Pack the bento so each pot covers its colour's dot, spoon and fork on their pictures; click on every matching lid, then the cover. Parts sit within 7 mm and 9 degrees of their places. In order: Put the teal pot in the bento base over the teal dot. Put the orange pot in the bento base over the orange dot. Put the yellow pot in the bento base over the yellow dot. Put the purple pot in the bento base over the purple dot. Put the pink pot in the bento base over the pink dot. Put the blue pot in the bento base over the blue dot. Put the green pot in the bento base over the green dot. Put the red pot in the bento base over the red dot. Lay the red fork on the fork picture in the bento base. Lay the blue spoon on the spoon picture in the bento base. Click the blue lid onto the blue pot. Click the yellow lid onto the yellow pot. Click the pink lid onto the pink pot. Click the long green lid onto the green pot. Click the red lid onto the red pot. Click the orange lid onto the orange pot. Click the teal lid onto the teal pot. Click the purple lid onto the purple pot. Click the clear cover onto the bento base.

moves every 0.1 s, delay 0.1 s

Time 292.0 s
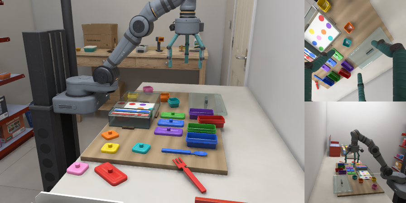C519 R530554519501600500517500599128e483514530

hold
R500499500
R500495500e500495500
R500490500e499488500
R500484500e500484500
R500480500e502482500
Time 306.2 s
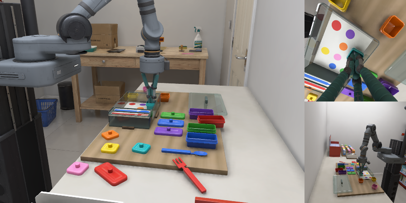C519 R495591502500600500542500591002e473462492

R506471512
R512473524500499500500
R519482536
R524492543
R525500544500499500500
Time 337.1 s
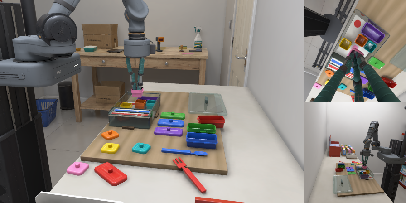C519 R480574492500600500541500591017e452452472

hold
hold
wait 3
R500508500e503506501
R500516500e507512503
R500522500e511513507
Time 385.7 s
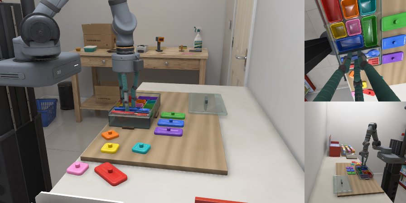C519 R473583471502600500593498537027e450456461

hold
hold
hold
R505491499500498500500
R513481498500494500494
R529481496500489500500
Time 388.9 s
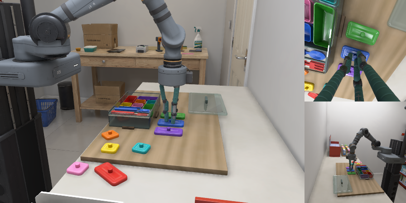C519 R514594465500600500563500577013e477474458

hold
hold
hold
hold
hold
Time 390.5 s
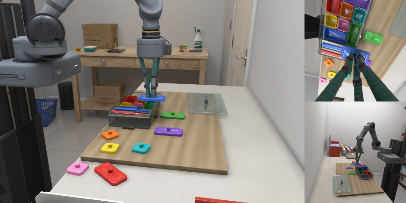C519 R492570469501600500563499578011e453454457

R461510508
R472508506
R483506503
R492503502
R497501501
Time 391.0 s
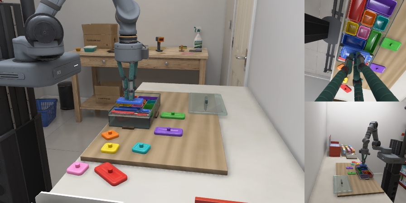C519 R474575473500600500563500578011e446451459

hold
hold
hold
hold
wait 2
R500501506
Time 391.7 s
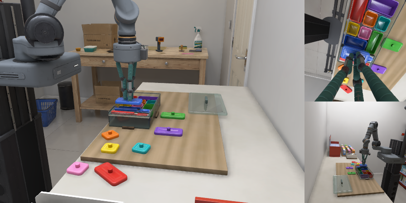C519 R473575473500600500563500578011e446451459

R499502513500499500500
R499504518
R499505518500499500500
R499505513
R500506507
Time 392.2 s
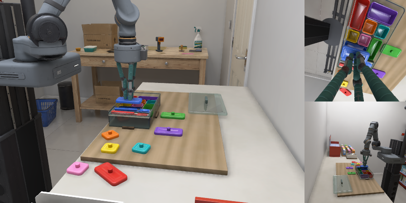C519 R473577481500600500562500579011e448453465

R500508503
R499509501
R499509500
R499507500
R499506499
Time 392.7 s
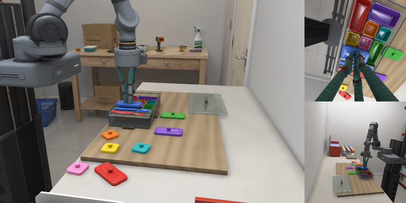C519 R472582482500600500562500579011e451455467

R499506499
R500506499
R500505499
R500504500
R500504500
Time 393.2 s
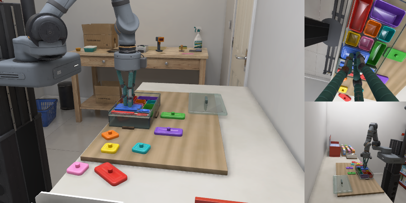C519 R472585481500600500562500579011e452457468

R499504499
R498502499500501500500
hold
R500501499500501500500
hold
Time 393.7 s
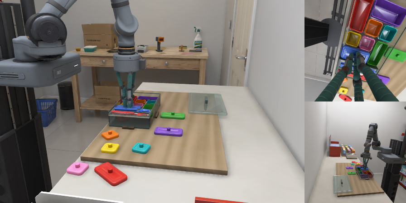C519 R472585481500600500563500578011e453457468

hold
R500506500
R500510500
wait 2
R500505499
R500502499
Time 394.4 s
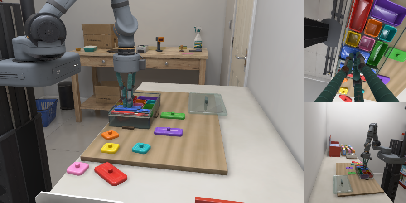C519 R472586481501600500563499578011e453458469

R500501499
hold
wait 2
R500500500
R500499500500500500510
R500499500500500500506
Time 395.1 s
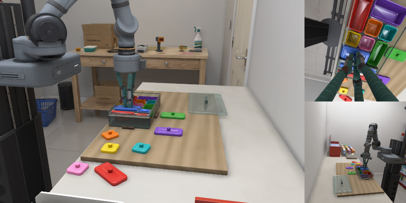C519 R472586481500600500563500578012e453457468

hold
hold
R500498500
R499488498
R498479493500500500503
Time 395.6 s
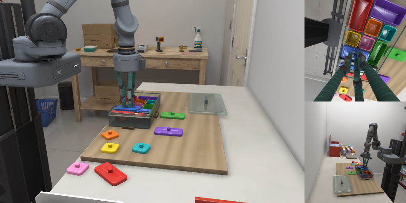C519 R472584481500600500563500578018e452457468

R496480476
R494487459500501500500
R493495449e482497463
R492501447e487502465
R491505448499501500500e492503469
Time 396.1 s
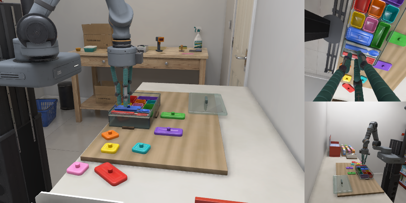C519 R469577459501600501563499577022e442452450

R492507449e495505470
R493509448499501501500
R493509448500501500500
R492510450
R493510453499501500500
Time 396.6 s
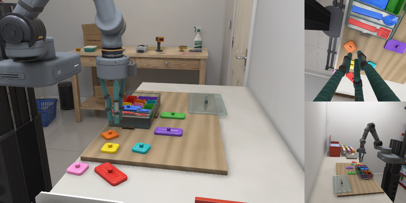C519 R465582431500600501565499576022e441455433

R494509462
R496506473
R498503484
R499502492
R501501497
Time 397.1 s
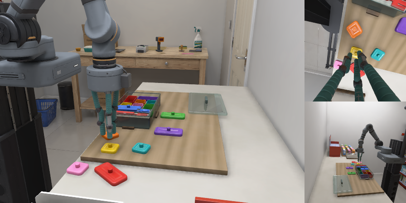C519 R464585418500600501565500576022e440458424

R501500499
hold
hold
hold
R501510499
R503519498500501500500
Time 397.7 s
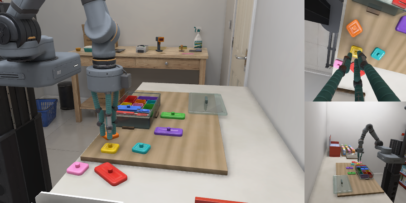C519 R464585417500600500565500576022e440458424

R502520498
R501516499
R499510500
R499505500
R500502500
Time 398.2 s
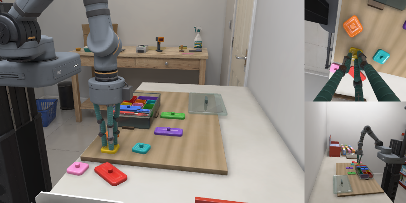C519 R464594417500600500566500575022e447464422

hold
hold
R500501500500500500490
R500501500500500500490
R500501500500500500490
R500501500500500500483
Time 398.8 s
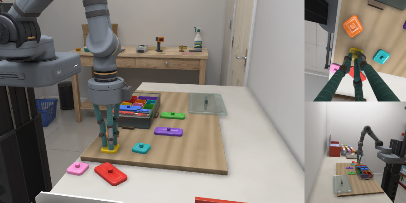C519 R464594417500600500566500575014e447464422

hold
hold
hold
hold
hold
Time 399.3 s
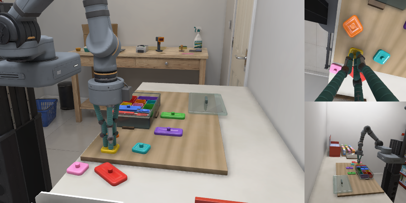C519 R464594417500600500566500575012e447464422

hold
R500489501
R500476504
R501467515500499500500
R503466527
